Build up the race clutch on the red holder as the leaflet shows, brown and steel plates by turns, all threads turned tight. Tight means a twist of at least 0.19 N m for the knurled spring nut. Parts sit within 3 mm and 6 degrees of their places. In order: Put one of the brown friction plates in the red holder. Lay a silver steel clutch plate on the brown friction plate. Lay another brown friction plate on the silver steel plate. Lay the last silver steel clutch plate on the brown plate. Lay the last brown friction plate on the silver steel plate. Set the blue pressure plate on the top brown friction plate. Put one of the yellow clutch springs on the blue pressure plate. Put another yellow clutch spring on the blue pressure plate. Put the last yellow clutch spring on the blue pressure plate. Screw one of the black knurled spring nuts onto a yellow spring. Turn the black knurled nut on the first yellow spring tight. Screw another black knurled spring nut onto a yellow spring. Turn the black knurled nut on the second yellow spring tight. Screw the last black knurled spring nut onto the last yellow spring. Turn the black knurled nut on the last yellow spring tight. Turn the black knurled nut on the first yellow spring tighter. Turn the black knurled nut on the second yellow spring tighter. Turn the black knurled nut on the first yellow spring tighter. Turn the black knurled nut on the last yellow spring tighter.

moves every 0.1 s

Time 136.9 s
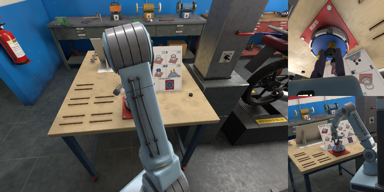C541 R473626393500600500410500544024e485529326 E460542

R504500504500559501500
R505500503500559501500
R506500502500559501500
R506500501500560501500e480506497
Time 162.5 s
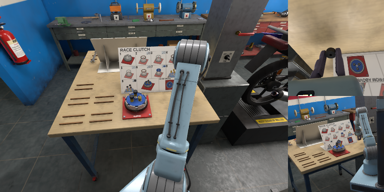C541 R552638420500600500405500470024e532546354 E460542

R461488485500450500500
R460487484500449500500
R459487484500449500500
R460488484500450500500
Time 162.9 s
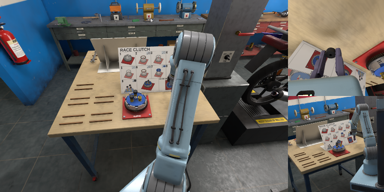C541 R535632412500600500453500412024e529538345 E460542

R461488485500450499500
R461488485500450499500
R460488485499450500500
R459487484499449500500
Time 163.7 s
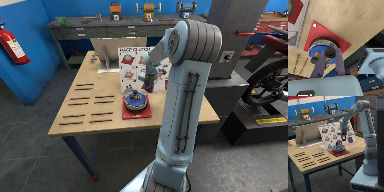C541 R501621398500600501586500449024e523529332 E460542

R468490487499459500500
R475492490500467500500
R483494493500478501500
R489497496499487501500
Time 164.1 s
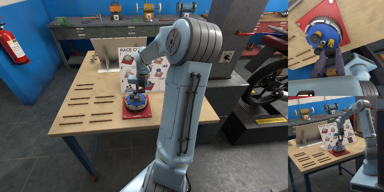C541 R491618394500600500599500490024e522527329 E460542

R495499498500493500500
hold
hold
hold
hold
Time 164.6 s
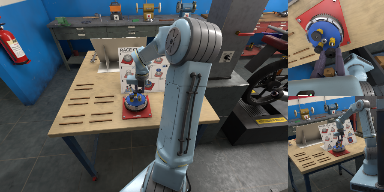C541 R490618393500600500600500494024e521527329 E460542

R499507500
R499513500
R499514500
R500510499
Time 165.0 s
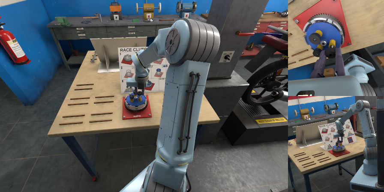C541 R490623393500600500600500494024e522528331 E460542

R500507500
R500506500
R500506500
R500505500
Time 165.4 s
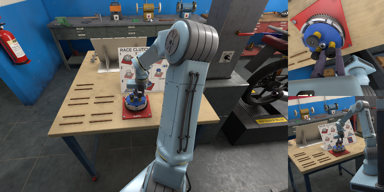C541 R490625393500600500600500494024e522529333 E460542

hold
hold
hold
R499501498500522500500
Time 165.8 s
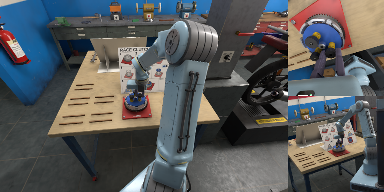C541 R490626393500600500599500490024e522529333 E460542

R499501496500545501500
R497501495500553501500
R497501496500553501500
R496501497500554501500
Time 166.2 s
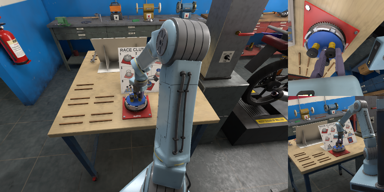C541 R489626391500600500563500422025e516527330 E460542

R495501497500554501500e490498497
R495501498500553500500
R495501499500553501500
R495501500500554501500
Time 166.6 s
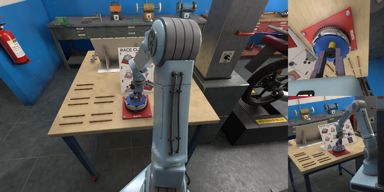C541 R487626391500600500487500401025e511526329 E460542

R495501502499552500500
R495501502499554500500
R496501503500553501500
R497501504500554501500
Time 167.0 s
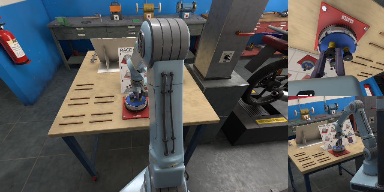C541 R485626392500600501419500441025e505527329 E460542

R498501505499554501500
R499501505499555501500
R500501505499556501500
R501501505499557501500
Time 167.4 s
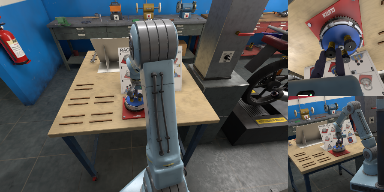C541 R484626394500600500402500520024e500527329 E460542

R502501505500556501500
R503501504500556501500
R504501504500556501500
R505501503500558501500e491502501
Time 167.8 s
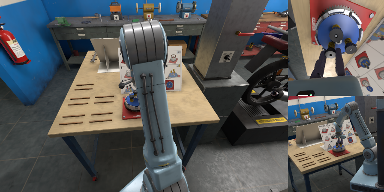C541 R486626396500600500451500587024e494528330 E460542

R506501502500558501500e492502500
R506501501500559501500e490502499
R506501499500560501500
R506501498500558501500
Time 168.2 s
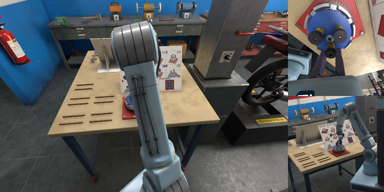C541 R488626396500600500536500593024e490529329 E460542

R505501497500558500500
R505501496500559500500
R504501495500560500500
R503501495500558500500
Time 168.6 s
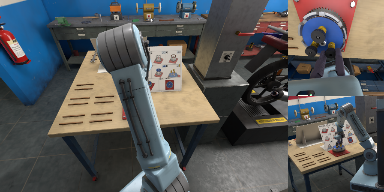C541 R490626394500600500595500531025e483530327 E460542

R501501494500559500500
R500501494501559500500
R500501496501545500500e484504496
R500501498500522500500
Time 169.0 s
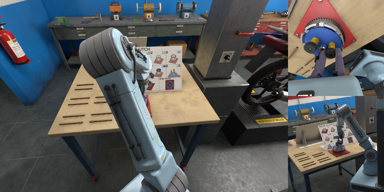C541 R490626392500600500591500459025e474532325 E460542

hold
hold
R502501500500499500510
R503500499500497500500e497502500
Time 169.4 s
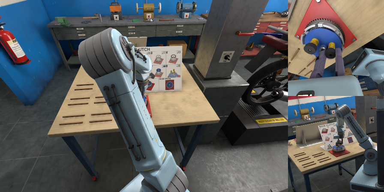C541 R490626392500600500591500458028e474532325 E460542

R503500501500482500500e500501502
R501500504500466500500
R502500507500457500500
R500500507500448500500
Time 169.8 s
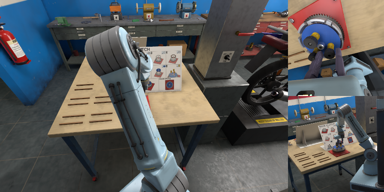C541 R491626394500600500600500509035e477532326 E460542

R498500507500442499500
R497500507500441499500
R495500507500441500500
R494500505500440500500
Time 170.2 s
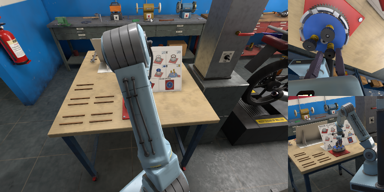C541 R489626397500600500555500583035e485530329 E460542

R493500504500441500500
R492500502500441500500
R492500500500441499500
R492500498500441499500
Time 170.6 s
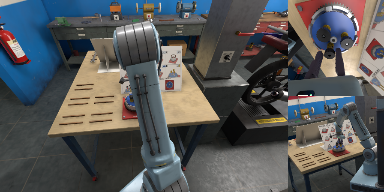C541 R486626397500600500469500595035e491529330 E460542

R493500497500442500500
R494500496500442500500
R495500494500443499500
R496500493500443499500
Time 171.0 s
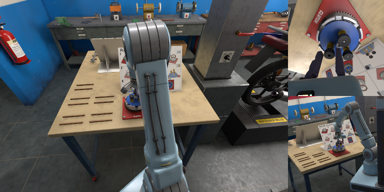C541 R483626395500600500407500538035e496528330 E460542

R498500493500444499500
R500500492500445500500
R501500492500446500500
R503499493500446499500
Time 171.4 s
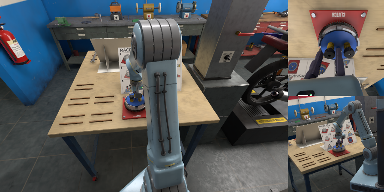C541 R484626392500600500410500457035e501527329 E460542

R503500494500446499500
R505500495500447500500
R506500496500447500500
R507500497500446500500
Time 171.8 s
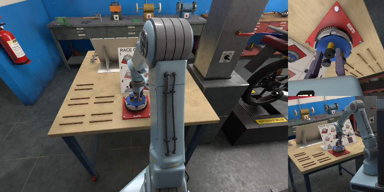C541 R486626390500600500470500405035e507526328 E460542

R507500499500448500500
R507500500500448500500e516501502
R507500501500449500500e516502503
R507500503500449500500e515502504
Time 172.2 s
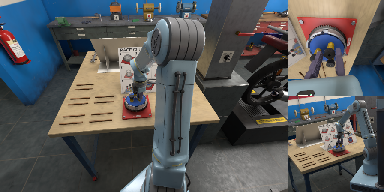C541 R489626390500600500546500411035e513526329 E460542

R506500504501447500500e514503505
R505500505501448500500e514504505
R503500504500460500500e512504506
R499501503500482500480e508503505
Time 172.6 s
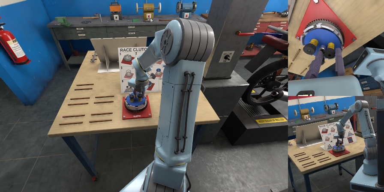C541 R491626392500600500590500457034e519528331 E460542

R497501501500510500500
R496500498500536500500
R496499496500550500500
R495499497500554500500
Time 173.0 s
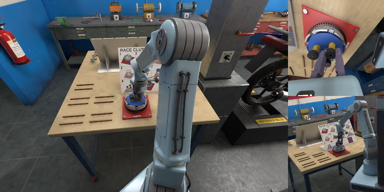C541 R489627391500600500554500416025e516527330 E460542

R495499498500554501500
R494499499500554501500
R494499500500553500500
R494499501500554500500
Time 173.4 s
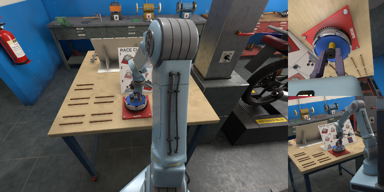C541 R486627391500600500476500403024e510527329 E460542

R494499502500554500500
R495499503500554501500
R496499504500553501500
R497499505500553501500
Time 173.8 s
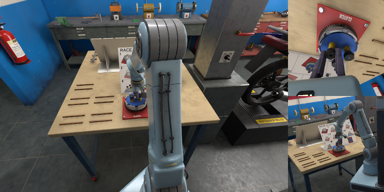C541 R484627392500600500413500451025e504527329 E460542

R498499505500554500500
R499499506500554500500
R500499506500555501500e492502503
R501499506500556501500
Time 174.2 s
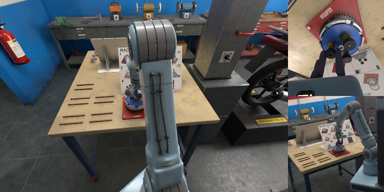C541 R484627394500600500405500531025e499528330 E460542

R502499505500557501500
R503500505500557501500
R504500504500556501500
R505500503500556501500
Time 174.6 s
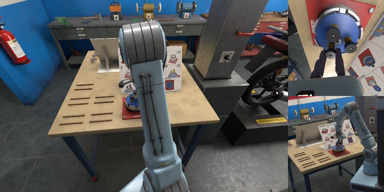C541 R486627396500600500460500592025e494529330 E460542

R505500501500558501500
R506500500500560501500
R506500499500560501500
R505500498500559500500
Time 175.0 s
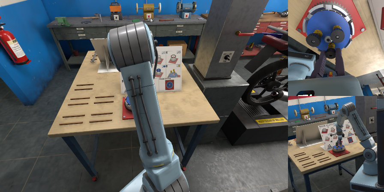C541 R488627396500600500547500588025e488530329 E460542

R504500496500559500500
R504500495501559500500e487502495
R502500495501560500500
R501500494500560500500
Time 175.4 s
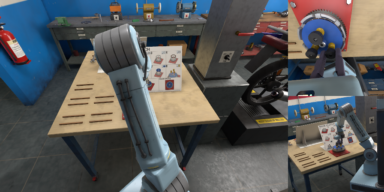C541 R490627394500600500598500518024e481531327 E460542

R500500494500560500500
R499500494501554500500
R499500497501532500500
R500499499500511500500
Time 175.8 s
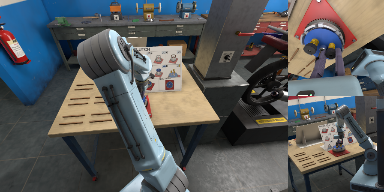C541 R490627392500600500591500458024e473533325 E460542

hold
hold
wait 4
R502499500500500500510
R503499500500496500500
